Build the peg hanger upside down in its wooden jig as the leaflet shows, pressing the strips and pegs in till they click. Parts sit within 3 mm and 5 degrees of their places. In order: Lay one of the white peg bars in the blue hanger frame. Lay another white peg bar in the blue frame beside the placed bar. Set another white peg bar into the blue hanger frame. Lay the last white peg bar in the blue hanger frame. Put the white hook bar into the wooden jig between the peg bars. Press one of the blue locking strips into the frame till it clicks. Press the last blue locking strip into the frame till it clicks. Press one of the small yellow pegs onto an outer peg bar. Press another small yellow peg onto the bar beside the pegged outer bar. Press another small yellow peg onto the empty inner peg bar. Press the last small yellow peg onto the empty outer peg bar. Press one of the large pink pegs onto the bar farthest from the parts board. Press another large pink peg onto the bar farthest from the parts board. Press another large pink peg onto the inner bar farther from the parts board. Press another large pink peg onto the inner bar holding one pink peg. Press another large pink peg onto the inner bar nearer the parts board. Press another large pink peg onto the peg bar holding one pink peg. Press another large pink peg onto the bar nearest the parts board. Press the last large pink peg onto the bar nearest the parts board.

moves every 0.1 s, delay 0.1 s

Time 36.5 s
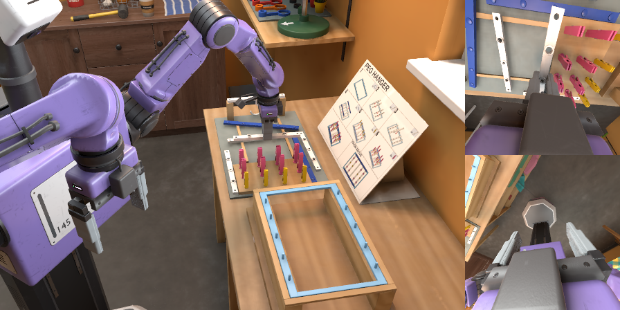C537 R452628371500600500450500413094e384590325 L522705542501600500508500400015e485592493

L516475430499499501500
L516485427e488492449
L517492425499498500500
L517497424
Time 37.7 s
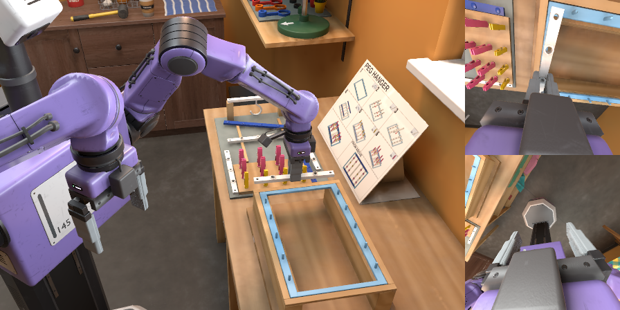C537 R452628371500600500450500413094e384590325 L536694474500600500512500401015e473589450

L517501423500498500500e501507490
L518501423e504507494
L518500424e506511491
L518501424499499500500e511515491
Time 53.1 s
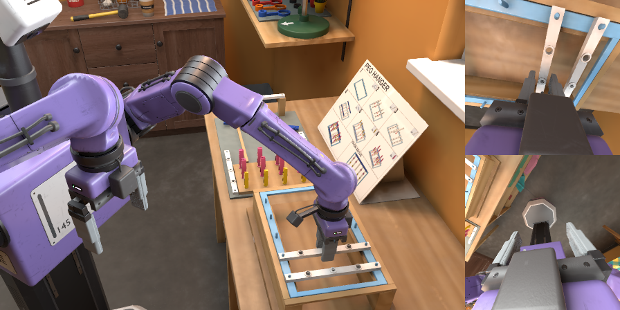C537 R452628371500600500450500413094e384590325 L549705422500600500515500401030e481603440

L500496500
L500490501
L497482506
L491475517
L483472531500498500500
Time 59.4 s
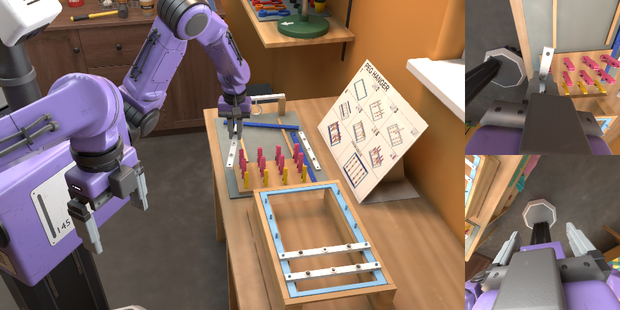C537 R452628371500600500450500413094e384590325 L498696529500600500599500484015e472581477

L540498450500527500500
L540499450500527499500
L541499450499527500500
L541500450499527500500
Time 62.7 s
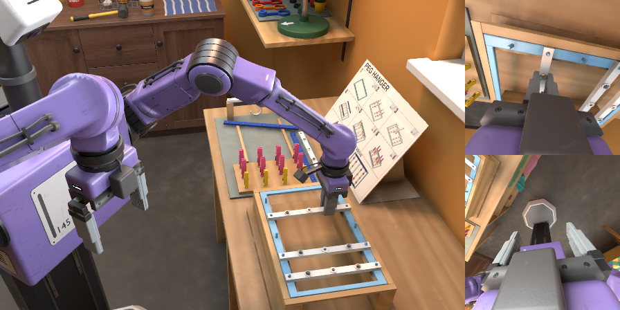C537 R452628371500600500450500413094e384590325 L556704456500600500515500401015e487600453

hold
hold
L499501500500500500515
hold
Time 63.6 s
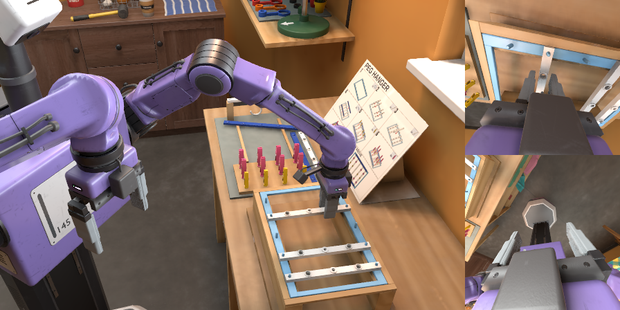C537 R452628371500600500450500413094e384590325 L555705456500600500515500401030e488601453

L500478511
L500474523500499500500
L501476538500493500500
L501483549500487500489
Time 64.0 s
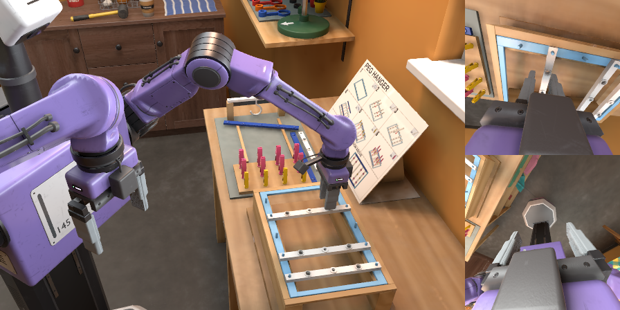C537 R452628371500600500450500413094e384590325 L556697461500600500517500401030e486596456

L501492553500481500500
L501498552500477500500e506501517
L501501551500475500500e508504515
L501503550500475500500
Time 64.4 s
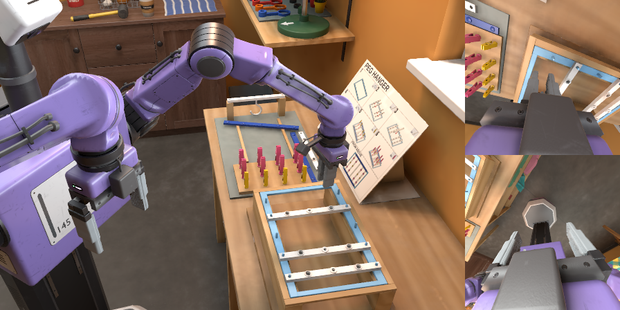C537 R452628371500600500450500413094e384590325 L556696476500600500535500406019e487595461

L501505549500474500500
L500506549500474500500
L500508549500474500500
L500508549500474500500
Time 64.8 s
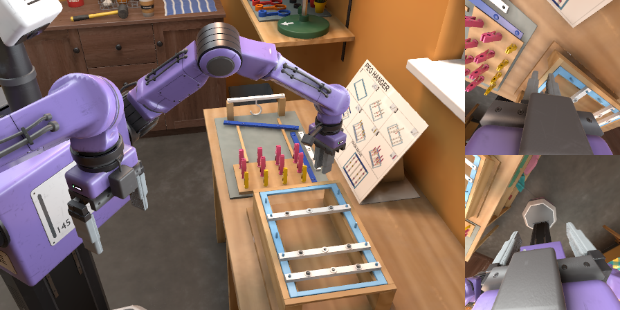C537 R452628371500600500450500413094e384590325 L557697491500600500560500420019e490597466

L501508549500474500500
L501507549501474500500
L501508549501475500500
L501508549501475500500
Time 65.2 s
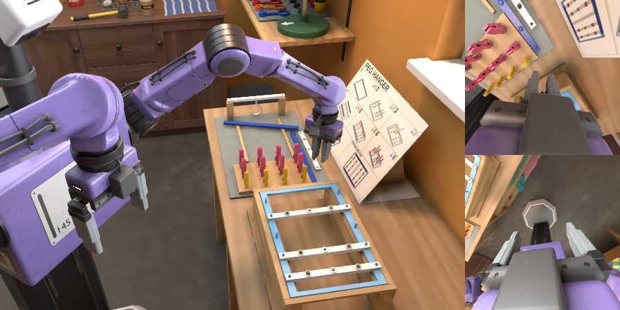C537 R452628371500600500450500413094e384590325 L558700507500600500580500440019e494600473

L501509549500475500500
L500511549500474500500
L500512548500474500500e511521523
L500514548500474500500
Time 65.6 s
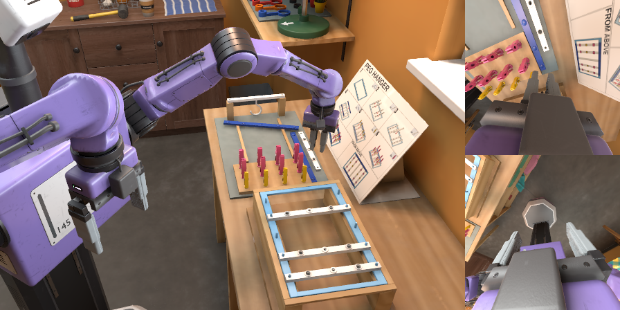C537 R452628371500600500450500413094e384590325 L558703522499600500594500465019e497605481

L501515547501474499500
L501518546501475499500
L501523544501475499500
L501528541500476500500
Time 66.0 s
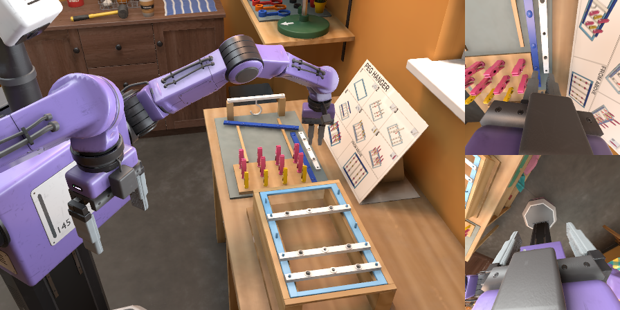C537 R452628371500600500450500413094e384590325 L559708537500600500600500492019e501613489

L500532533500481500500
L500533524500486500500
L500528514
L500521507
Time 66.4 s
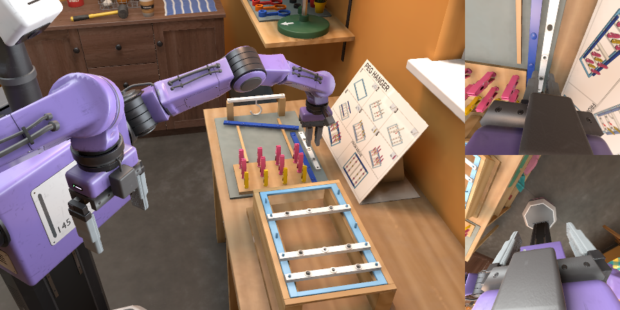C537 R452628371500600500450500413094e384590325 L559718547499600500599501513019e503623497

L500512503
hold
hold
L500501500
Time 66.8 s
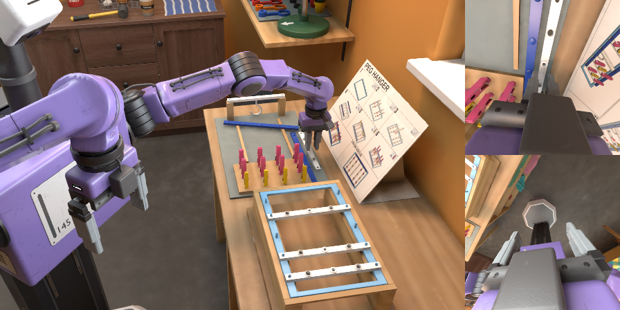C537 R452628371500600500450500413094e384590325 L560722548500600500599500515019e503628499

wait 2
L499501500
L499503501
L499508501
L500512502
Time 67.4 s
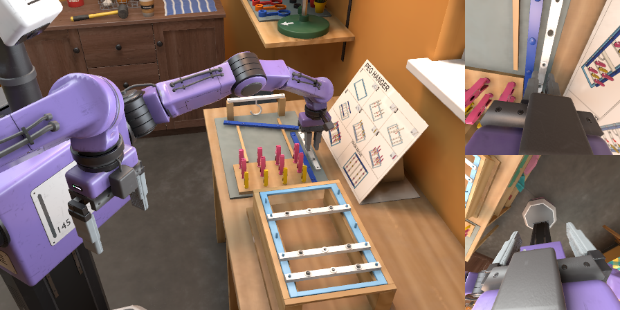C537 R452628371500600500450500413094e384590325 L559722548500600500599500515019e503628499

L500515501
L500515501
L500513500
L500509500
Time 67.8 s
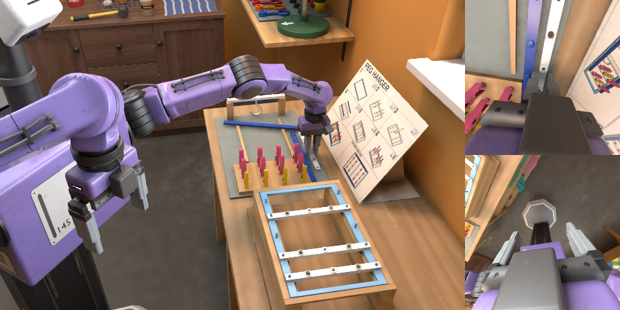C537 R452628371500600500450500413094e384590325 L559726549500600500599500515019e504631500

L500505499
hold
hold
hold
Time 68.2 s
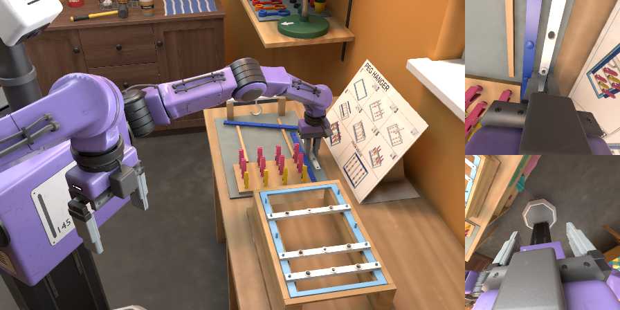C537 R452628371500600500450500413094e384590325 L559729549500600500599500515019e504633501

hold
L500500500500500500489
hold
hold
hold
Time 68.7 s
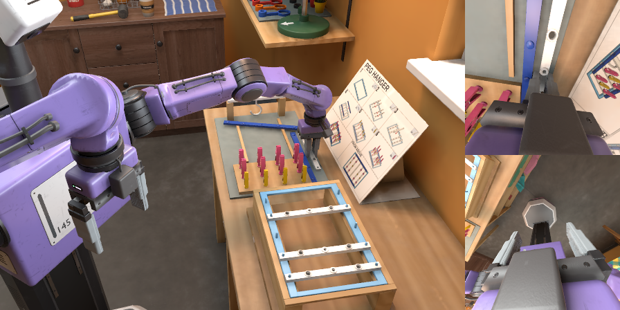C537 R452628371500600500450500413094e384590325 L559729548500600500599500515015e504633501

L500496500
L500491500
L500478500
L499463498500501500500e497475491
L498451495500505500500
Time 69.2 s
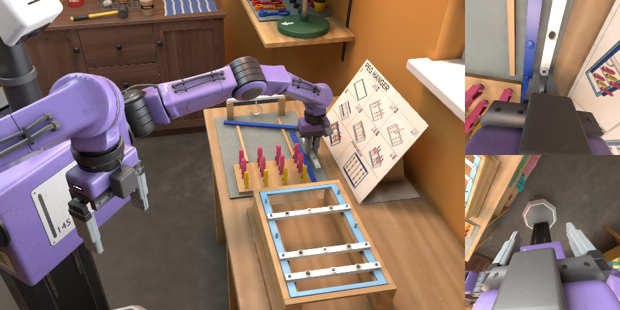C537 R452628371500600500450500413094e384590325 L559727549500600500599500515015e504631500

L497446491500511500500
L495448484500517500500
L493455477500522500500
L492465469500524500500
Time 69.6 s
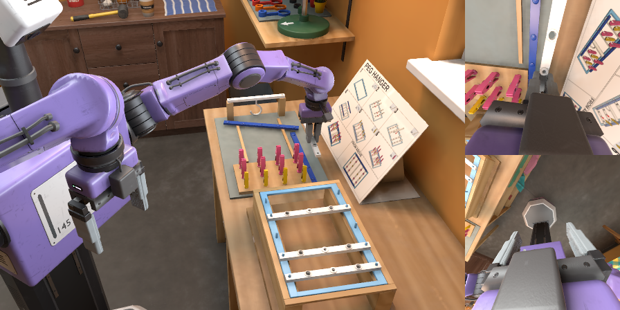C537 R452628371500600500450500413094e384590325 L559711546500600500600500505015e502619496

L490477463500525501500
L489486458500525501500
L488491455500526501500e489474469
L487494453500526500500e489476469
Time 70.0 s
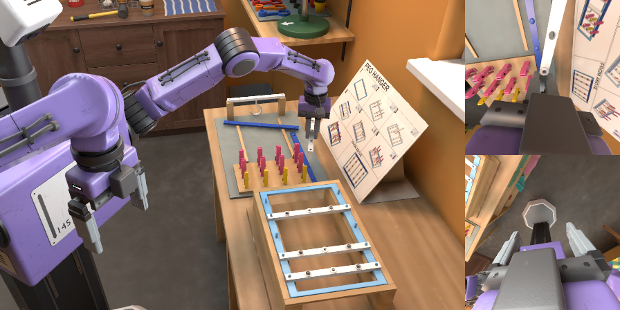C537 R452628371500600500450500413094e384590325 L556702536500600500598500479015e498608489

L487495453500526500500
L487495453500525500500
L487494453500525500500
L487495453500525501500
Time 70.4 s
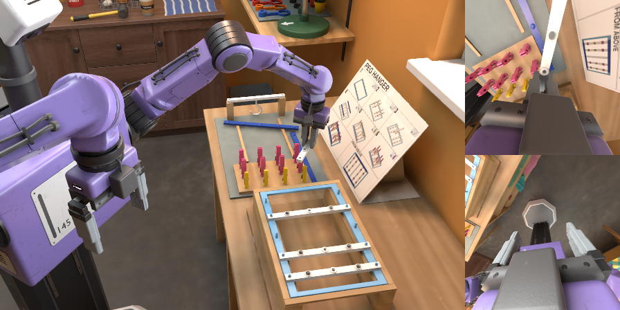C537 R452628371500600500450500413094e384590325 L552700521501600500588500452015e494600479

L487495453500526501500
L488495453500526501500
L487495453500526500500
L487494454499525500500
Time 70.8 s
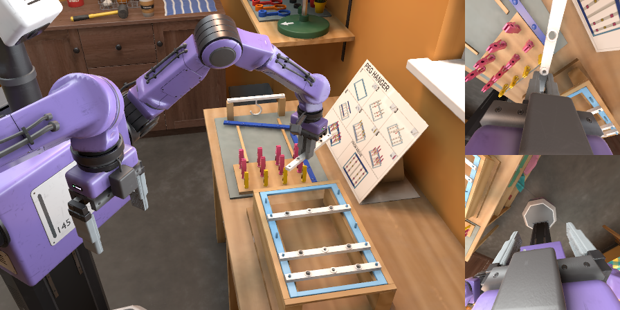C537 R452628371500600500450500413094e384590325 L547699506500600500571500430015e488594472

L487495454499525500500e482487480
L488495454500525500500
L488495453500526501500
L487495453500525501500
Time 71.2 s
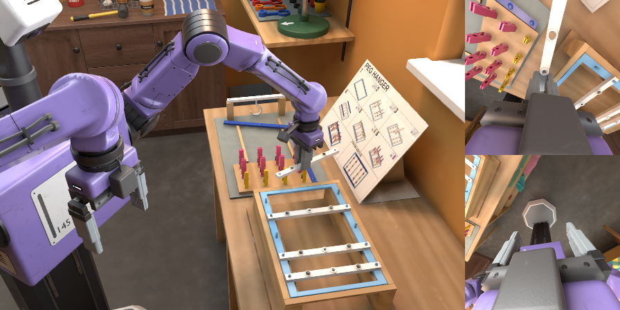C537 R452628371500600500450500413094e384590325 L543697492501600500549500413015e482590466

L487495452500525501500
L487498454500521500500
L488502457500516500500
L491506466499510500500
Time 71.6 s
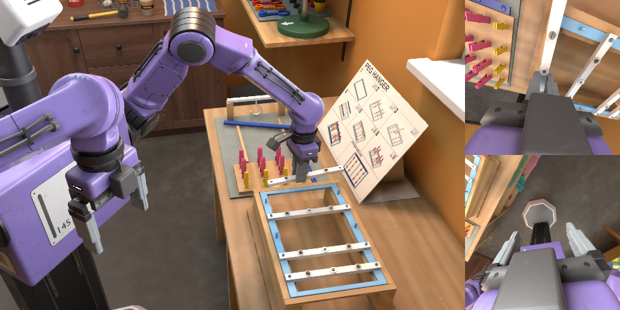C537 R452628371500600500450500413094e384590325 L539696477500600501524501403015e476587460

L494509479
L497509490
hold
hold
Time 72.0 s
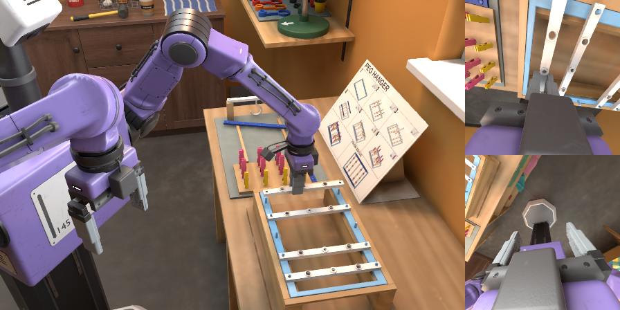C537 R452628371500600500450500413094e384590325 L536698468500600500515500401015e475587457

L500501500
hold
hold
L500502500
L500504500
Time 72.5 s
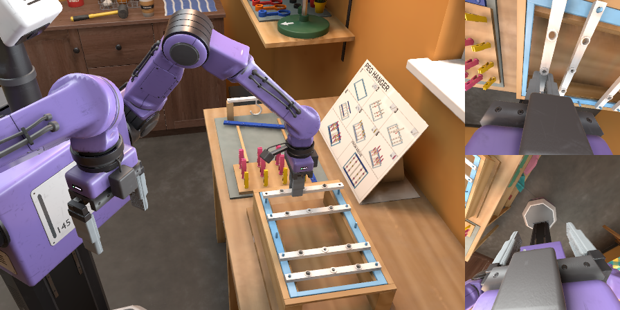C537 R452628371500600500450500413094e384590325 L536699468500600500515500401015e475587457

L500507500500501500500
L500510500
L500512500
L500513500
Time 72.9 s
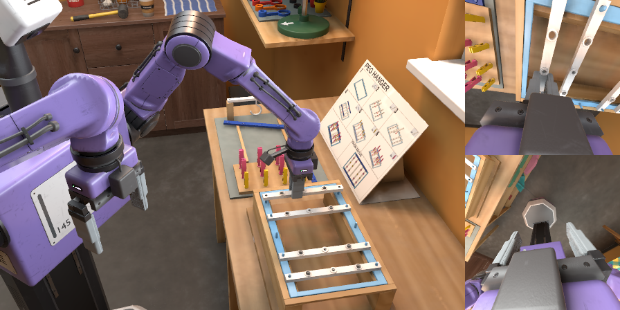C537 R452628371500600500450500413094e384590325 L536701468500600500515500401015e476588458

L500511500
L500508500
L500505500
hold
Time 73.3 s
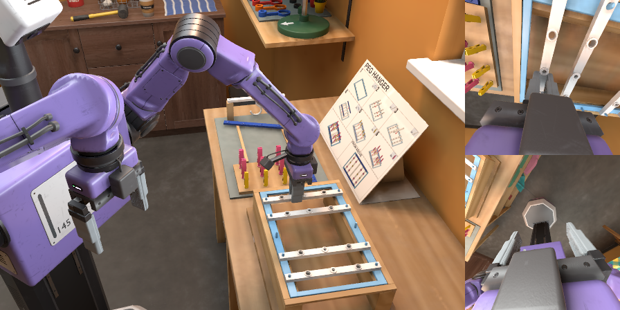C537 R452628371500600500450500413094e384590325 L536705468500600500515500401015e478589458

hold
hold
L500500500
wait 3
L500500500500500500515
hold
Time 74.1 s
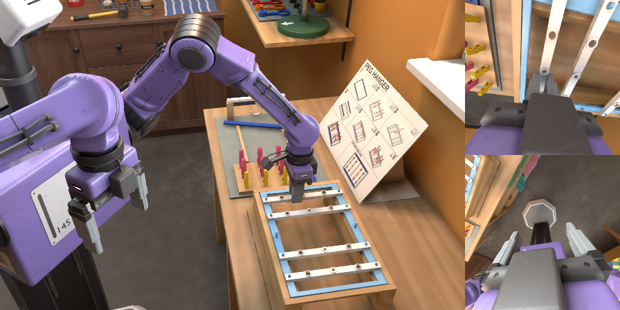C537 R452628371500600500450500413094e384590325 L536705468500600500514500401015e479589458

hold
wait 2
L500495500
L500489501
L498481511
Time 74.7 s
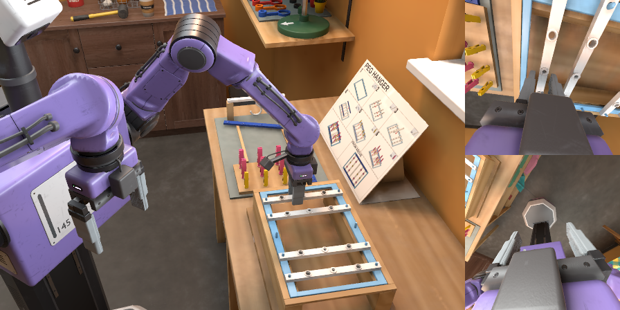C537 R452628371500600500450500413094e384590325 L536704468500600500514500401030e479589458

L495475524
L491477542
L489483557
L487491567
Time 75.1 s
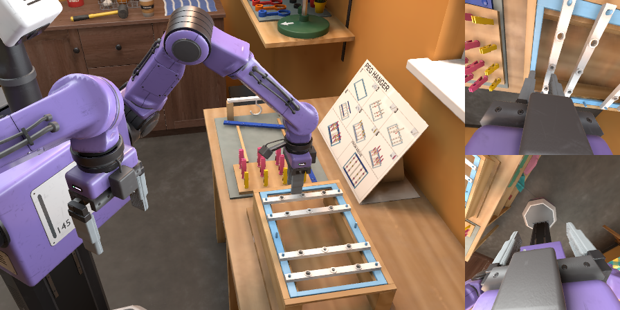C537 R452628371500600500450500413094e384590325 L535698474500600500514500401030e475586461

L485497573
L485500574
L484501575
L484501575501500500500
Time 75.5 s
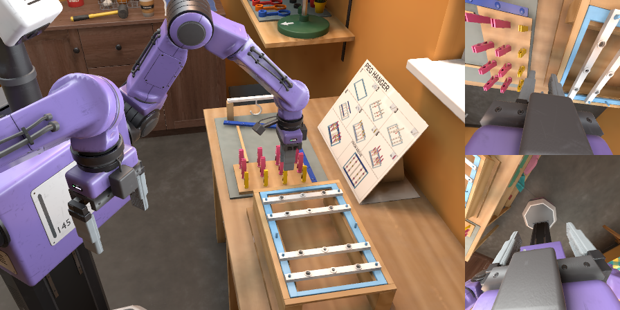C537 R452628371500600500450500413094e384590325 L532696496500600499514499401030e475583473

L485502575e504504538
L485502575e504506538
L485502575
L485502575
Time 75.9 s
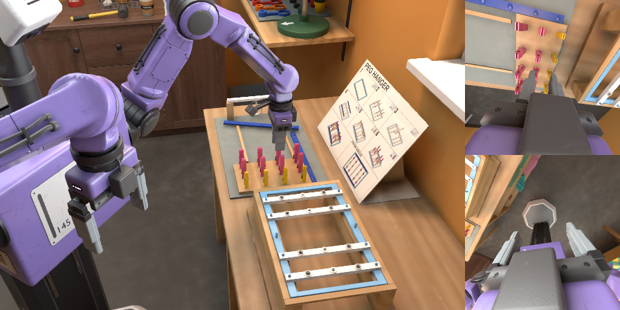C537 R452628371500600500450500413094e384590325 L528696519500600499514499401030e476584486

L485502575e506514536
L485502576e507517534
L485502576e511521530
L485501575e509522533
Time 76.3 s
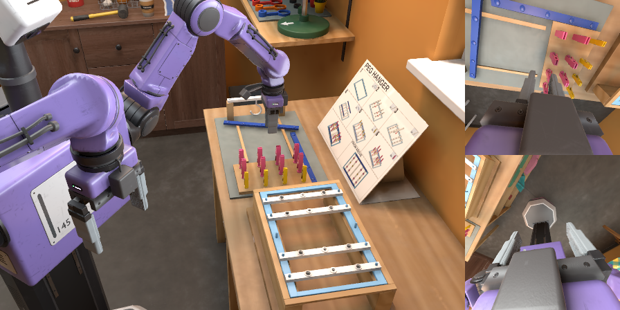C537 R452628371500600500450500413094e384590325 L524697543500600499514499401030e478587499

L485501575e508525535
L485501575e508528536
L485502575e505532539
L486502575e505537539
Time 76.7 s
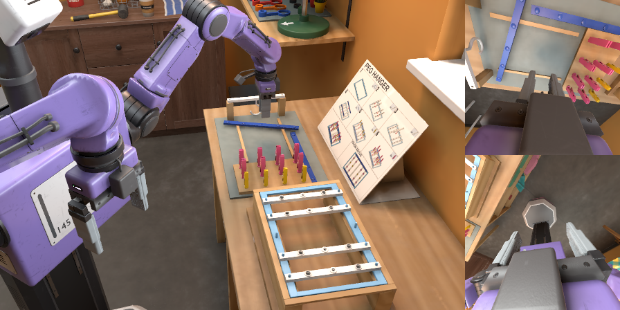C537 R452628371500600500450500413094e384590325 L520697567500600499514499401030e481595510

L486502575e501541541
L486503573e498546542
L487504570e495552542
L488506561
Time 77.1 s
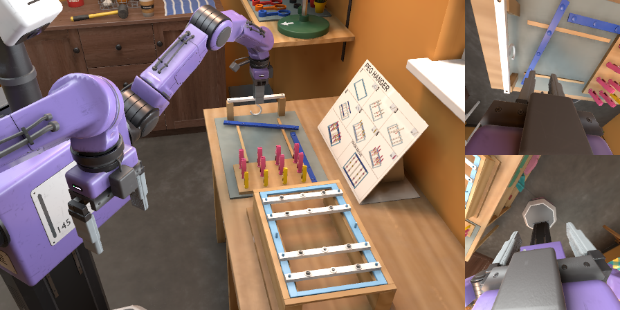C537 R452628371500600500450500413094e384590325 L516698591500600499515499401030e482608523

L490508551
L494510535e491542524
L497511520e496530514
L498509509
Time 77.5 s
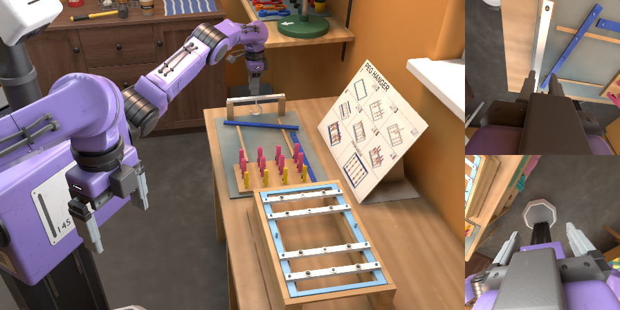C537 R452628371500600500450500413094e384590325 L512701609499600499514499401030e479626535

hold
hold
hold
L500505500
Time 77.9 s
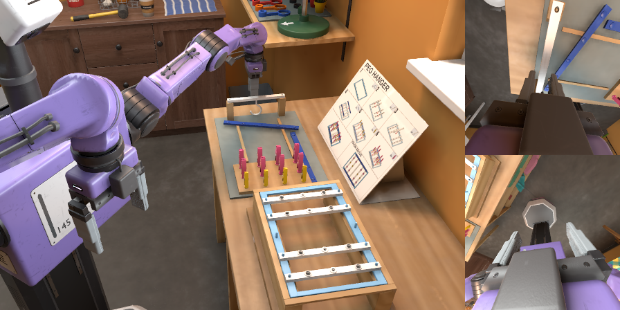C537 R452628371500600500450500413094e384590325 L512702610500600500514500401030e479628536

L500509499
L500515499
L499518499
L500516500
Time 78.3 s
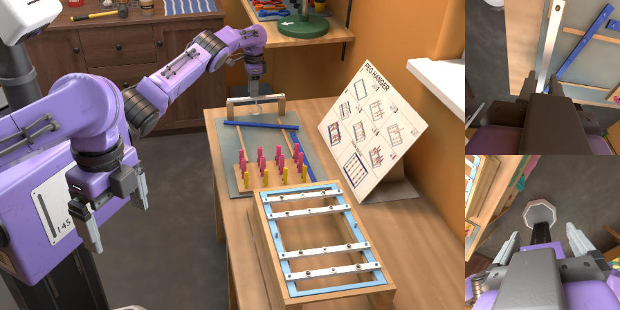C537 R452628371500600500450500413094e384590325 L512705610500600500515500401030e479628536

L500512500
L500507500
hold
hold
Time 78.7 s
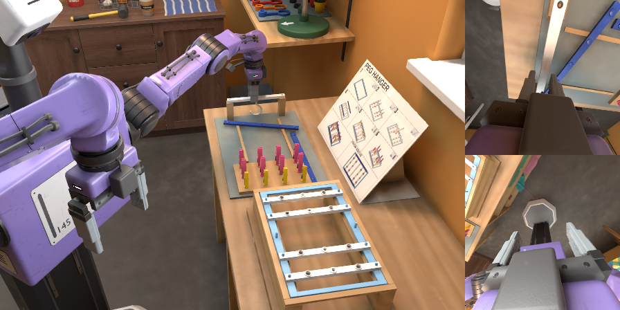C537 R452628371500600500450500413094e384590325 L512709610500600500515500401030e479631537

L500500500500501500479
hold
hold
hold
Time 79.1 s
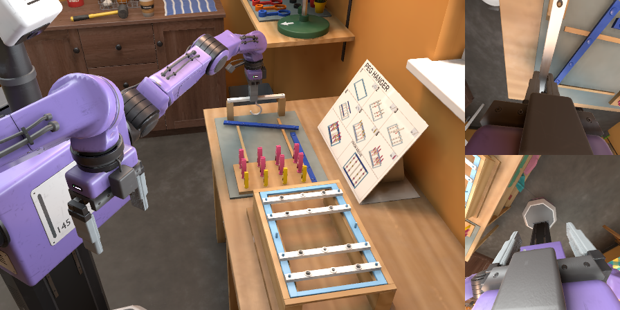C537 R452628371500600500450500413094e384590325 L512710610500600500514500401015e479631537

L500499500
L500493500
L500485499
L501471493
L503459484
L507454468
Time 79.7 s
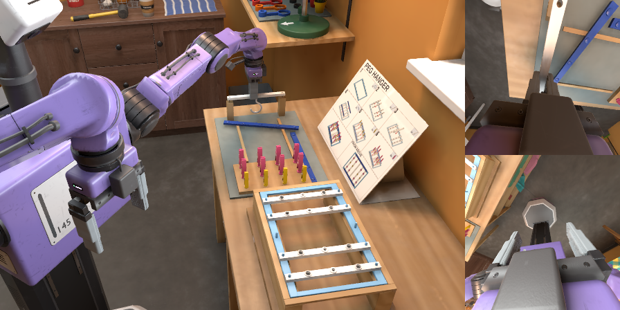C537 R452628371500600500450500413094e384590325 L512706610500600500514500401015e479628536

L509456452
L511464439
L512472431
L514480427e513456439
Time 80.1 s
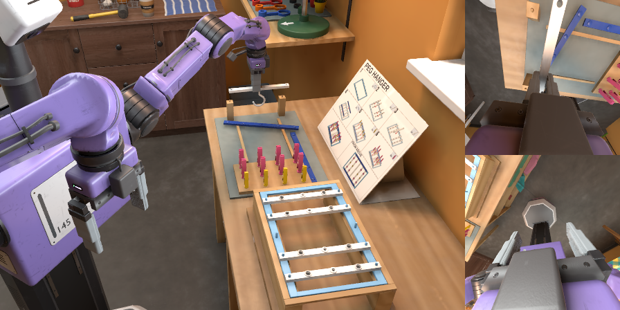C537 R452628371500600500450500413094e384590325 L515692598500600501514501401015e483611524

L514486425e510463439
L515490424e507469439
L515492424499499500500e503474440
L515492424
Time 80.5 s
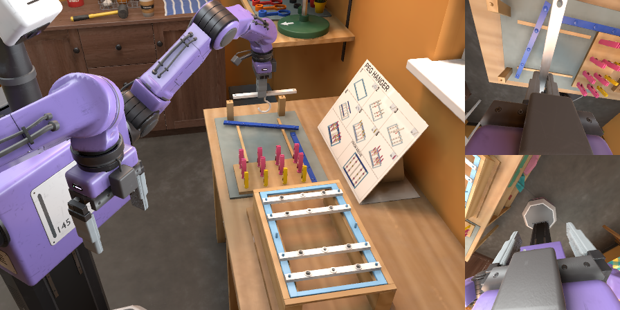C537 R452628371500600500450500413094e384590325 L519687575500600501514501401015e486598505

L514493424
L514493423
L514493423
L515493424e489489444
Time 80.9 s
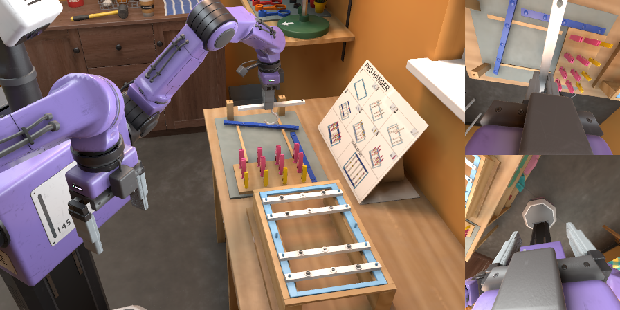C537 R452628371500600500450500413094e384590325 L523684548501600501515501401015e484589482

L515493424e488493446
L515493424e486495447
L515493424e483497450
L515493424
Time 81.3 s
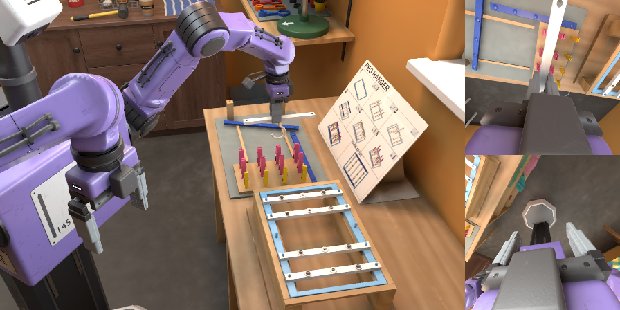C537 R452628371500600500450500413094e384590325 L527682528501600501515501401015e481588469

L515493424
L515493424
L515492424e479504461
L515493423e478502469
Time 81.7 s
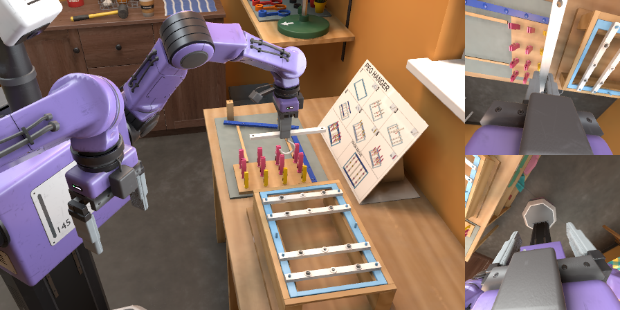C537 R452628371500600500450500413094e384590325 L532679501501600501515501401015e472587451

L515493423e478497481
L515493423e480491495
L515494424e484489503
L515497424e491490508
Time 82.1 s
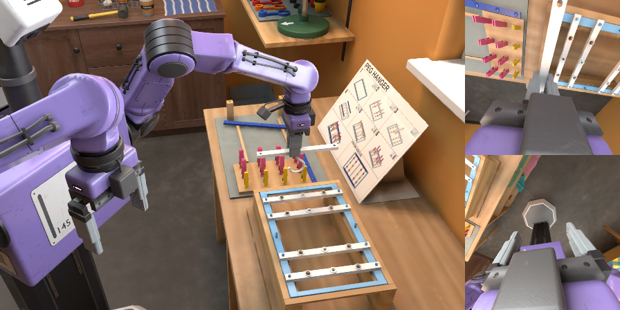C537 R452628371500600500450500413094e384590325 L535677480500600501515501401015e467587446

L515502424499500500500e498496506
L516511425e506502503
L515521429e514508500
L512534439e520514497
